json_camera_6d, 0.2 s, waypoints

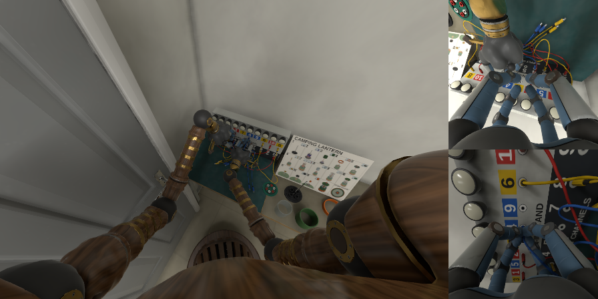R 155 -54 1003, 44 -73 52, -64 16 75, 1, tips 0 -10 174, 10 -2 174, -1 11 174, -10 -2 173. L 23 -53 887, 40 27 87, -82 53 21, 20, tips 0 20 179, 20 0 179, 0 -20 179, -20 0 179. Base. Head -10 54. Camera 945, 0 -58 -81
{"right": {"position": [0.155, -0.054, 1.003], "rotation": [0.633, 0.665, 0.397, -0.639, 0.158, 0.753], "gripper": 0.001, "thumb": [0.000, -0.010, 0.174], "index": [0.010, -0.002, 0.174], "middle": [-0.001, 0.011, 0.174], "ring": [-0.010, -0.002, 0.173]}, "left": {"position": [0.023, -0.053, 0.887], "rotation": [0.409, 0.802, -0.436, -0.818, 0.534, 0.213], "gripper": 0.020, "thumb": [0.000, 0.020, 0.179], "index": [0.020, 0.000, 0.179], "middle": [0.000, -0.020, 0.179], "ring": [-0.020, 0.000, 0.179]}, "base": [0.000, 0.000, 0.000], "head": [-0.183, 0.948]}

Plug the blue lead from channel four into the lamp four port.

{"right": {"position": [0.155, -0.054, 1.003], "rotation": [0.633, 0.664, 0.398, -0.639, 0.157, 0.753], "gripper": 0.018, "thumb": [0.000, -0.022, 0.179], "index": [0.022, 0.000, 0.179], "middle": [0.000, 0.022, 0.178], "ring": [-0.022, 0.001, 0.178]}, "left": {"position": [0.023, -0.053, 0.887], "rotation": [0.409, 0.802, -0.436, -0.818, 0.534, 0.213], "gripper": 0.020, "thumb": [0.000, 0.021, 0.179], "index": [0.020, 0.000, 0.179], "middle": [0.000, -0.020, 0.179], "ring": [-0.020, 0.000, 0.179]}, "base": [0.000, 0.000, 0.000], "head": [-0.182, 0.947]}
